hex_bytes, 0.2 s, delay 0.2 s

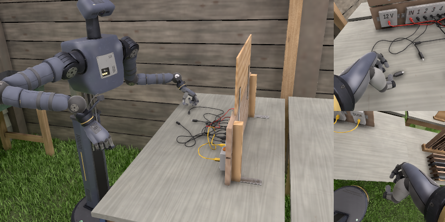R -294 636 1185, -3 91 42, 74 30 -60, 13, tips 18 27 106, 17 67 108, 6 43 74, -10 40 66, -21 39 60. L 118 787 1972, -11 87 -47, -99 -6 11, 13, tips 17 -27 106, 17 -67 107, 6 -43 74, -10 -40 66, -21 -39 59. Base. Camera 828, -2 38 92, 100 5 0

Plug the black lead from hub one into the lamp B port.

800800800800800800DCC800800800800800800800800800800800800800800800800800800800800800DD3800800800800800800800800800800800800800800800800800800
